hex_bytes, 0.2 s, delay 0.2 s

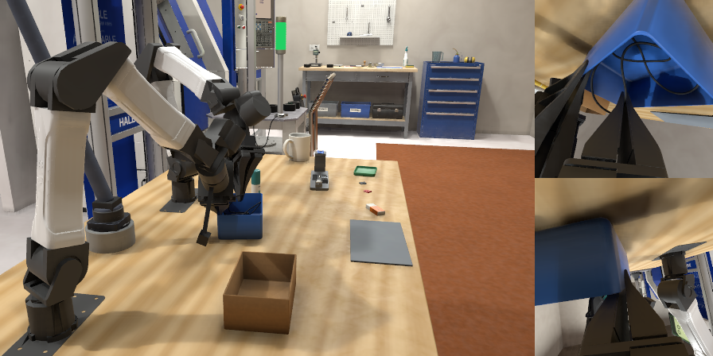R -110 370 960, 0 59 81, -100 1 -1, 3. L -64 346 994, 18 77 -61, 87 17 46, 2. Camera 422, 0 29 96, 100 0 0

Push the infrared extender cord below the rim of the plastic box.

800800800800800800FEB7E080F8F47B07A469DFEF
